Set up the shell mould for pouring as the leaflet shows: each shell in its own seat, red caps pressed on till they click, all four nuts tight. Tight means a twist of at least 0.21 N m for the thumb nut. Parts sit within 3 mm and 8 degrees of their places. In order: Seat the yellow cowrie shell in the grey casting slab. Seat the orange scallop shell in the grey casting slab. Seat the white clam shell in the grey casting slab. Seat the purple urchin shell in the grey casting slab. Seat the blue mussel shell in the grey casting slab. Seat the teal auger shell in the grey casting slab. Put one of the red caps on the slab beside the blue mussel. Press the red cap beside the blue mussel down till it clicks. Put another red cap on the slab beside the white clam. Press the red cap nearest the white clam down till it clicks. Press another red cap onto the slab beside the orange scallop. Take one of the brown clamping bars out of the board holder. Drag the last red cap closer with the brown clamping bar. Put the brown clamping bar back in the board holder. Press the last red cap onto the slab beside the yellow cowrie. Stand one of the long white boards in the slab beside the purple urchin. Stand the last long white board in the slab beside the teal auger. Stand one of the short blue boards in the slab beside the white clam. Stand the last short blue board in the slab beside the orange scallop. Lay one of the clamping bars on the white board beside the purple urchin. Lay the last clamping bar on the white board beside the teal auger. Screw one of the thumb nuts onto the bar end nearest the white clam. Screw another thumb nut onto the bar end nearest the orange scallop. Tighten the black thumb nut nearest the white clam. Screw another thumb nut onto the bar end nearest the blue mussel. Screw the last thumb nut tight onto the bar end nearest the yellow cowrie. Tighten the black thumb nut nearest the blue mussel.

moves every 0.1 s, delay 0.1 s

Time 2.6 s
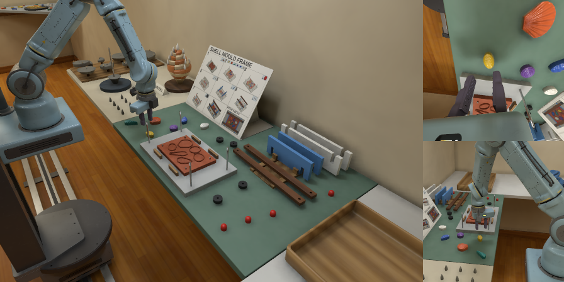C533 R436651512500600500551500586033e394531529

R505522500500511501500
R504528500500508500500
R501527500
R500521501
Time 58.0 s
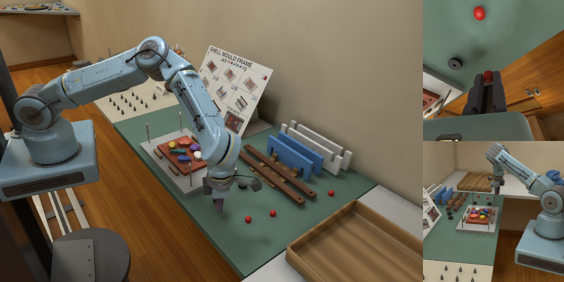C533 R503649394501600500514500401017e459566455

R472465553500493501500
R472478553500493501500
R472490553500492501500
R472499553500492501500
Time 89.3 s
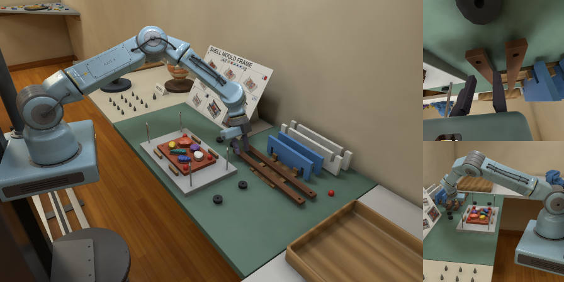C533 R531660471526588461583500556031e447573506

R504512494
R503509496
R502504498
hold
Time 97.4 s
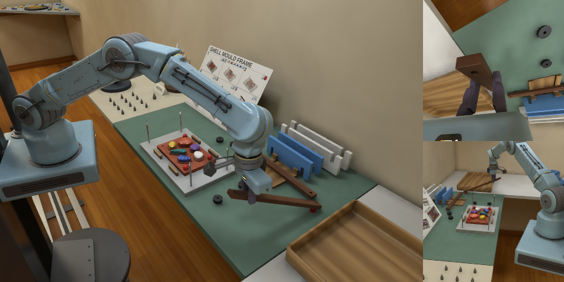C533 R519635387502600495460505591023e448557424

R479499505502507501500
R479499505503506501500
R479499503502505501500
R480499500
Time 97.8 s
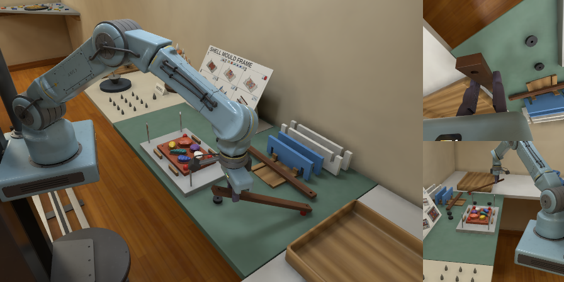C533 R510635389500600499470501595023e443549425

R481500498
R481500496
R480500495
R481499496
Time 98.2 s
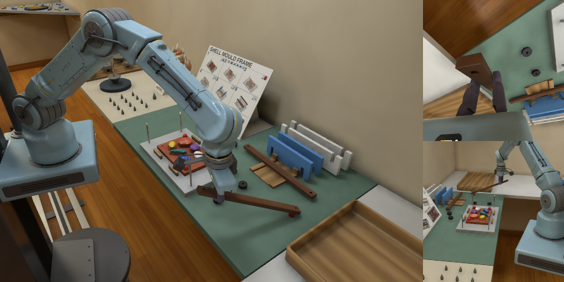C533 R501635388500600499472501596023e439544425

R481500496e492491501
R484500496
R488500498
R492499498
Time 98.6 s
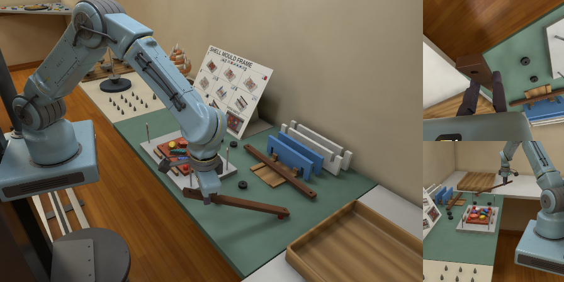C533 R493635386500600499472501596023e435540425

R495500499
hold
hold
hold
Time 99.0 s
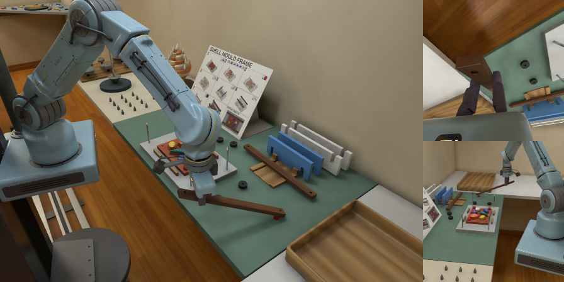C533 R490635386500600499472501596023e434538424

R500488500
R500477500
R503478506500503498500
R508486514499508497500
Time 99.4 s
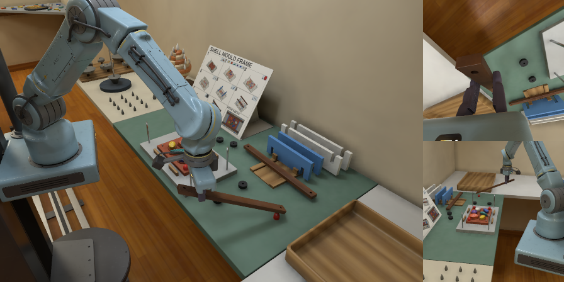C533 R490630386500600499472501596023e432536425

R514494526498515494500
R519497536497521492500
R522500542497524491500
R524500545496525490500
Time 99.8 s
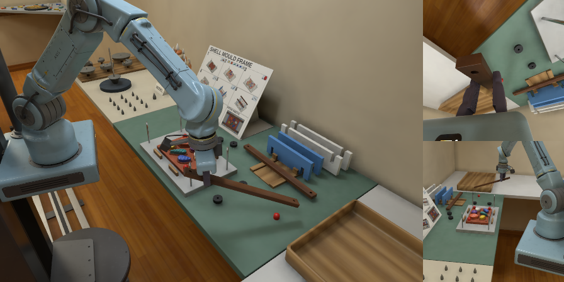C533 R496626396508600496494505600023e432533434

R524500546496526490500
R523500545496526490500
R523500544496526490500
R524499545496527489500
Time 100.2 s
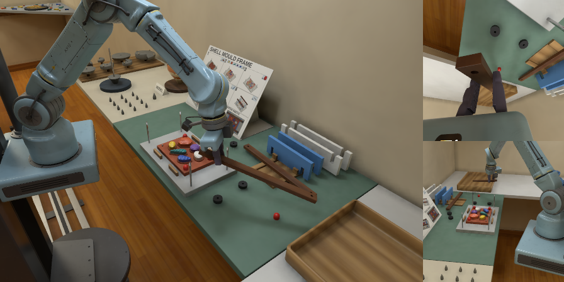C533 R506626416519597484533509594023e434532453

R524500545496527489500
R523501544496526490500
R522504544496524491500
R522510545497521492500e509535554
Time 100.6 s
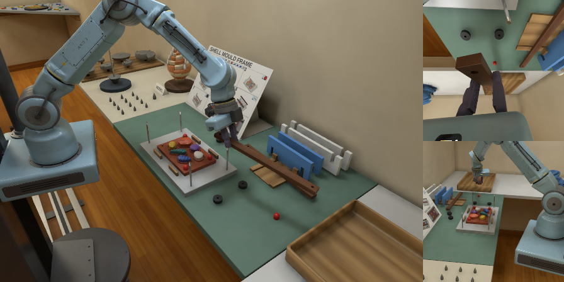C533 R517626436525592470568505573023e437539478

R523521545498514494500e512539545
R523532545499507497500
R521540542
R518543537
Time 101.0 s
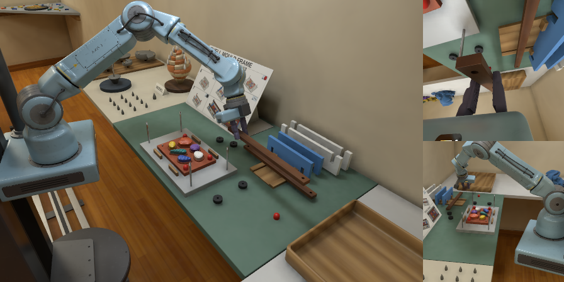C533 R526634456526589461583500556023e442555498

R512543525500500499500
R506542513
R502533504
R501525501
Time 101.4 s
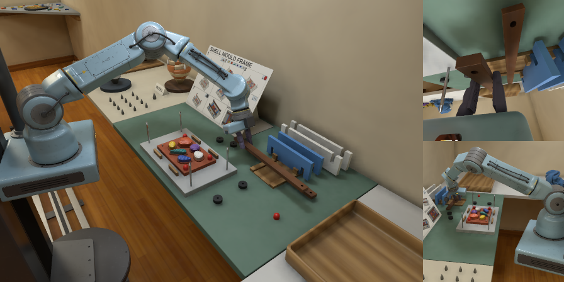C533 R532653468526588461583500555023e447571504

R500518500
R499514500
R500510499
R500508499
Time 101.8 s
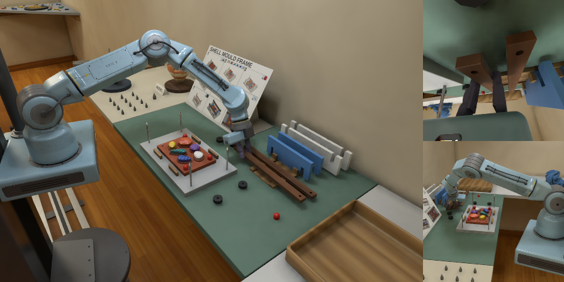C533 R532662468526589462583499556023e449576504

R500505500
hold
hold
hold
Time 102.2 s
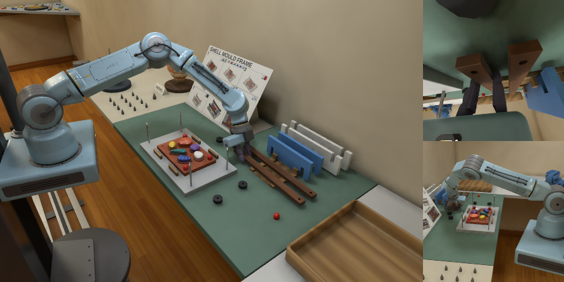C533 R532664468526589462583499556023e450578504

R500500500
R500501500499500500510
R500501500499500500508
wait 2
R500499500
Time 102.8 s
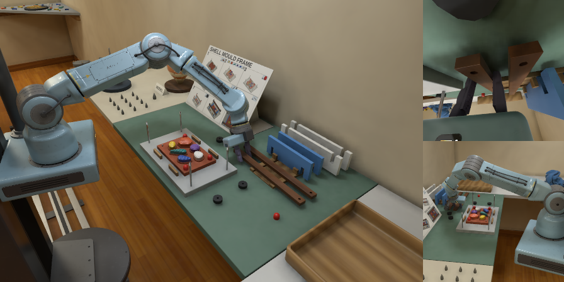C533 R532664468526588461583500556031e450579504

R501493500
R502484499
R502472493
R503463484501500500497
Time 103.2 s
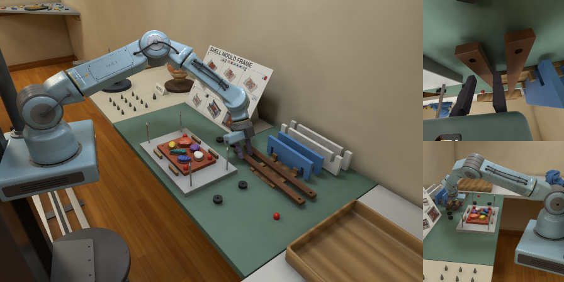C533 R533659468526588461583500556031e449577504

R507463466501498501500
R510470450501495502500
R511484443503489504500
R512493442504483505500
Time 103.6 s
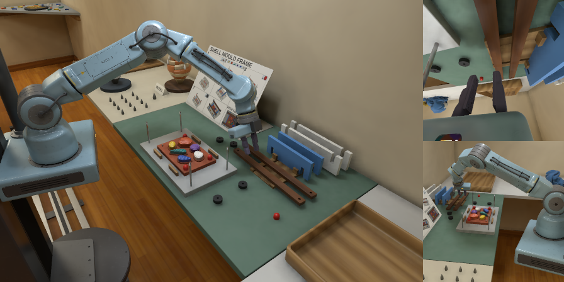C533 R536645451526589464580501560028e451566493

R512498443505478507500
R512499445506475508497
R512499445506474508500
R512499447506475507500
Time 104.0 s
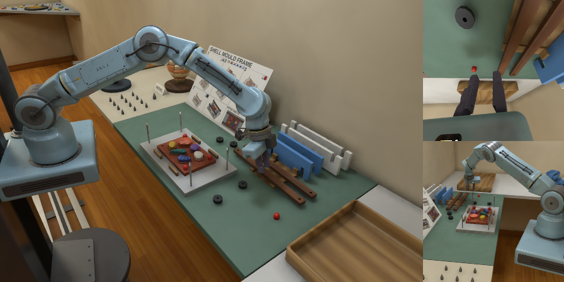C533 R541645426525595479556504583025e457563464

R510501451505478507500
R508502456504481506500
R507508466504484505500
R505516474503488503500
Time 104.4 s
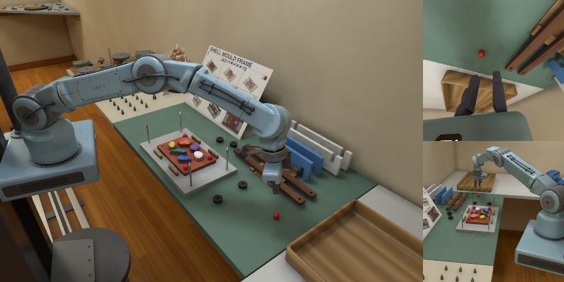C533 R545645406519598493526502596025e460574438

R502518485501493502500
R501509495
hold
hold
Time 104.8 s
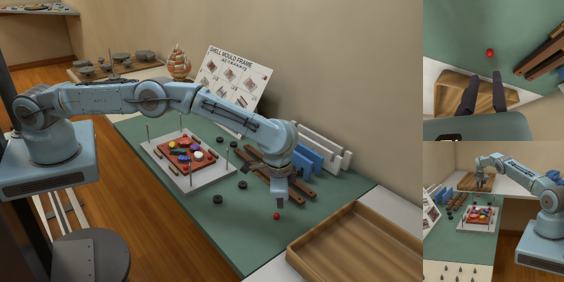C533 R546651401516599496517501598025e462586430

hold
R499511504501499499500
R498523506
R499529505
R500529502
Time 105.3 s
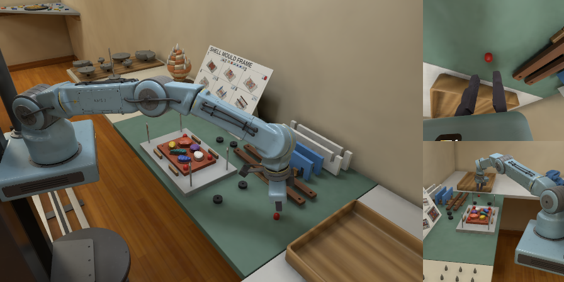C533 R546655402517598497517500599025e462586430

R500523500
R500515499
R500507500
hold
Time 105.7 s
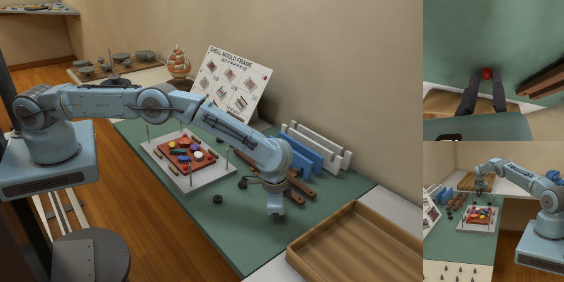C533 R546665402517598497517500599025e463592430

hold
R500499500500500500475
hold
hold
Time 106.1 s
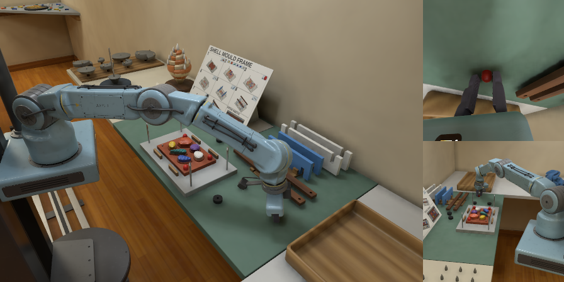C533 R545666402517598497517500599024e463592430

hold
hold
hold
R500492500
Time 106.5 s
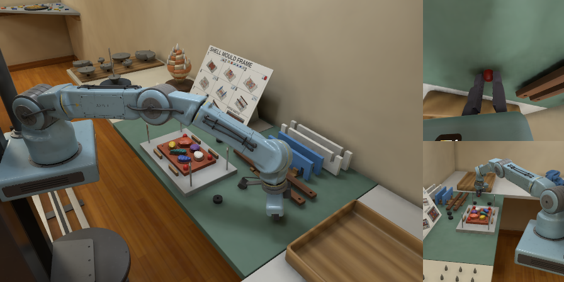C533 R545666402517598497517500599017e463592430

R498482501
R490471508500501500500
R483464516500503500500
R476469522500504500500
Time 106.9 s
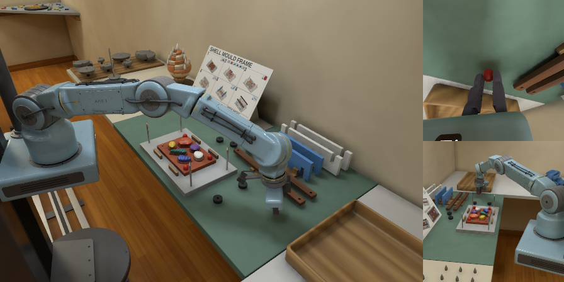C533 R544659403518598497517500598017e462584432

R470482526500504501500e485450526
R467490528500505501500e484456528
R463494532500506500500
R459498535500506500500
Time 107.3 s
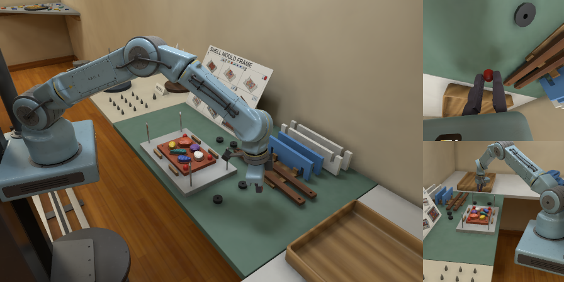C533 R532649414518598496524500597017e455561442

R455500539500507501500
R453501540500507501500
R452501541500507501500
R452500541500508501500
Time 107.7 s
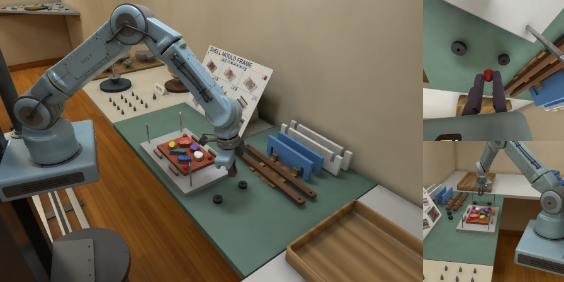C533 R513649430518598494534499594017e446544455

R452500542499508501500
R452500541499508500500
R452501541500508500500
R452501540500507501500
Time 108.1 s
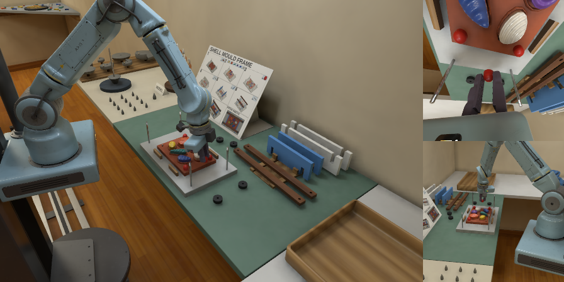C533 R491649448517598492546500589017e435534468

R452500540500507501500
R452500541500508501500
R453501539500508500500
R456501537499507500500
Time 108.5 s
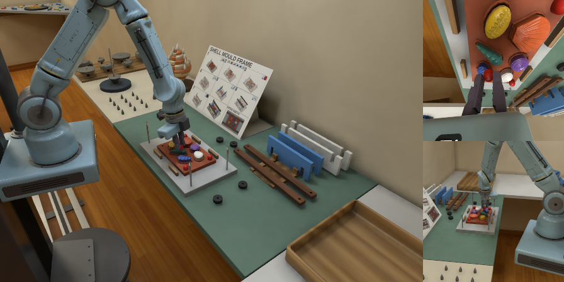C533 R470649466516598490556499583017e423527482

R465504530499505501500
R477509520500503501500
R488510509501502500500
R496504503
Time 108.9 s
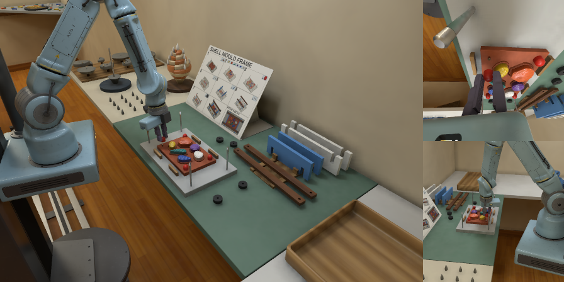C533 R455651479515598488563500578017e414526493

R500500501500500500500
hold
hold
R502506500500501500500
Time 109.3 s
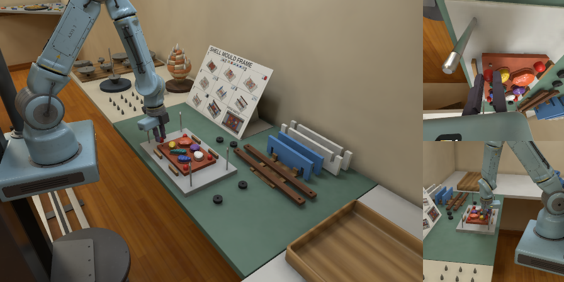C533 R454652480515598488563500578017e415526493

R503511501500501501500
R502511501
R500509500
R500507500
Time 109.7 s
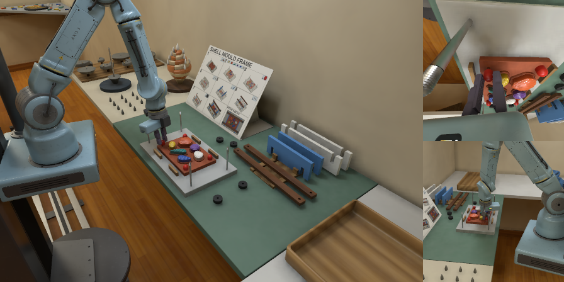C533 R455655480514598488564500577017e418529493

R500508500
hold
R498506501
hold
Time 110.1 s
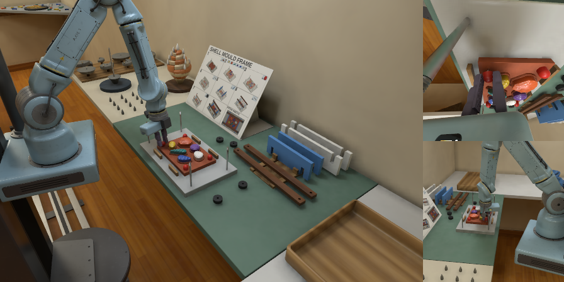C533 R455656479515598488564500577017e420530493

hold
R498501501
R498497501
R499494500
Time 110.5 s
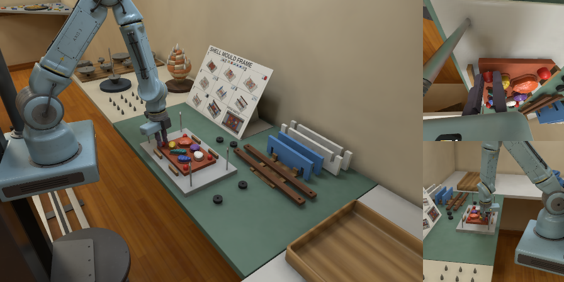C533 R455657480514598488564500577017e420530493

R499492500
R500495500
hold
hold
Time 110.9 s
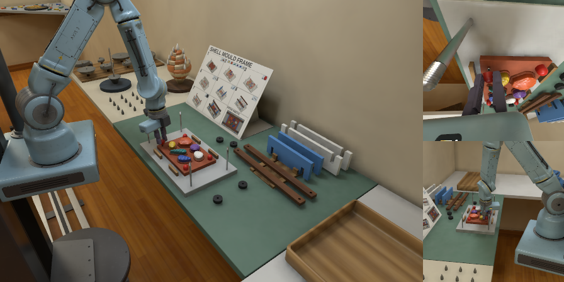C533 R455654480514598488564500577017e417528493

R500503501499500499500
R499506502
R499508501
R500507500
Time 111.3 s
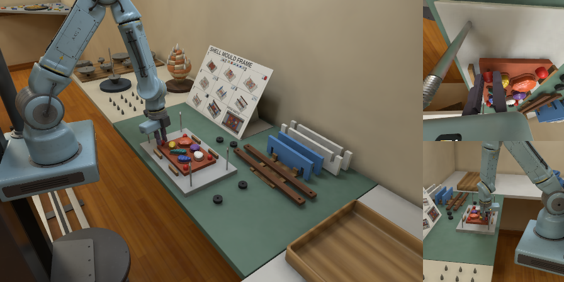C533 R455656480515598487564500577017e418529494

R500508500
hold
hold
hold
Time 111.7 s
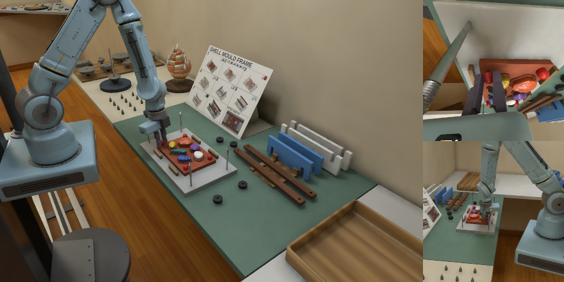C533 R455656480515598487564500577017e419529495

R500503500
R500500500
R500496500
R500494500
R500495500
